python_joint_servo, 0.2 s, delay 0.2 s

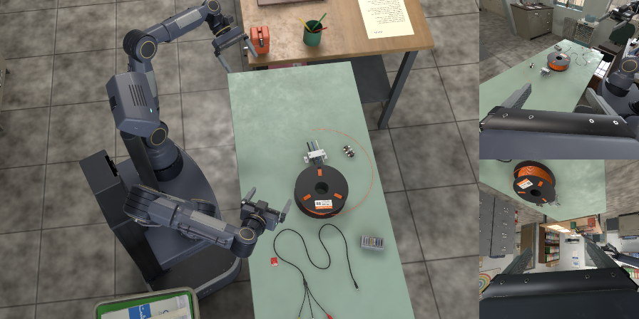R joints 36 -33 -15 114 43 82 80, 278 -318 1145, 73 52 -44, -61 79 -7, 110. L joints 16 15 0 80 42 91 81, 471 211 1119, 10 -88 -47, -99 -14 5, 110. Torso joints 432. Base. Camera -94 -863 2687, 20 41 -89, 87 -49 -3
right.servo_j([0.623, -0.571, -0.265, 1.990, 0.755, 1.435, 1.403])
right.gripper.move(0.110)
left.servo_j([0.275, 0.265, -0.004, 1.398, 0.733, 1.584, 1.410])
left.gripper.move(0.110)
torso.move(0.432)
base.move(0.000, 0.000, 0.000)

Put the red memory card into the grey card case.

right.servo_j([0.623, -0.569, -0.263, 1.990, 0.756, 1.432, 1.404])
left.servo_j([0.274, 0.269, -0.003, 1.395, 0.733, 1.583, 1.411])
base.move(0.006, 0.000, 0.010)
